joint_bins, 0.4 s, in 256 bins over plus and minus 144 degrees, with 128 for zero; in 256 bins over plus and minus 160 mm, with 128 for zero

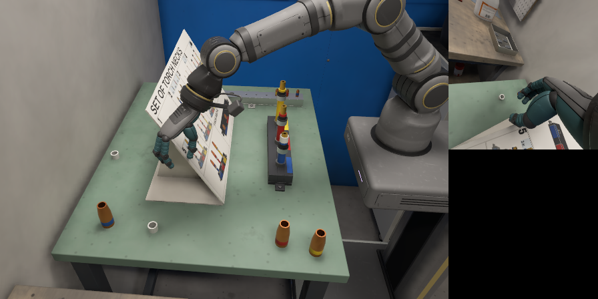R joints -14 37 9 71 4 38 -15, 598 236 170, -2 -1 -100, 84 54 -2, 31, tips 13 18 104, 20 61 106, 5 61 105. Torso joints 569. Base. Camera 461 746 627, 7 -76 -64, -100 -9 0

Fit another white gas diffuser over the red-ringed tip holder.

119 146 117 109 124 131 150 100 128 128 128 128 128 128 128 128 128 128 128 128 128
